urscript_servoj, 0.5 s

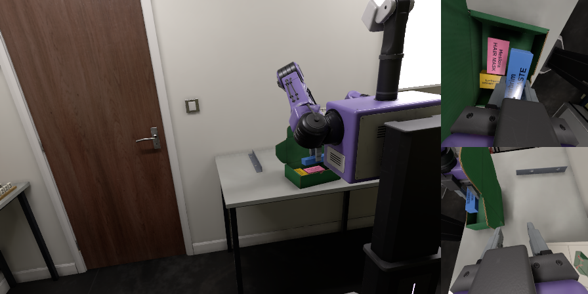R joints 70 30 121 54 -39 -105 -46, 632 -147 211, -9 70 -71, 99 13 0, 53. L joints 127 -2 34 97 -18 -52 -19, 445 30 125, -10 -1 -99, -99 -13 10, 35. Torso joints 818. Base. Camera -716 643 695, 93 -10 -35, -14 -98 -10
servoj([1.2228, 0.5210, 2.1195, 0.9342, -0.6839, -1.8330, -0.7960]) # right
rq_move(110) # right
servoj([2.2185, -0.0402, 0.5906, 1.7001, -0.3221, -0.9066, -0.3307]) # left
rq_move(159) # left
set_torso([0.818])
set_base([0.000, 0.000, 0.0000])

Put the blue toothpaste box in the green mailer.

servoj([1.2228, 0.5204, 2.1196, 0.9324, -0.6836, -1.8337, -0.7968]) # right
servoj([2.1287, -0.1077, 0.5436, 1.7041, -0.3943, -0.7631, -0.3346]) # left
rq_move(164) # left
set_base([0.000, 0.000, -0.0001])
